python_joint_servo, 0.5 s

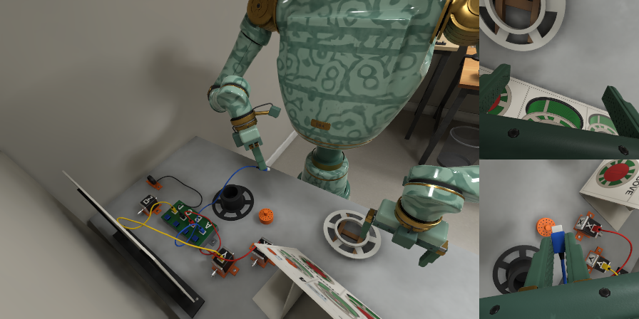R joints 26 30 -39 127 92 -118 146, 343 -86 236, 11 41 -91, 69 63 37, 15. L joints 37 55 -59 115 90 -105 85, 351 272 150, 1 0 -100, 0 100 0, 110. Torso joints 512. Base. Camera 714 188 697, -53 -51 -68, -59 79 -13
right.servo_j([0.453, 0.521, -0.686, 2.213, 1.598, -2.060, 2.542])
right.gripper.move(0.015)
left.servo_j([0.641, 0.966, -1.034, 2.011, 1.569, -1.825, 1.490])
left.gripper.move(0.110)
torso.move(0.512)
base.move(0.000, 0.000, 0.000)

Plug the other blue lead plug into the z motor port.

right.servo_j([0.426, 0.816, -0.382, 2.384, 1.694, -2.047, 2.195])
right.gripper.move(0.000)
left.servo_j([0.640, 0.965, -1.034, 2.009, 1.567, -1.824, 1.490])
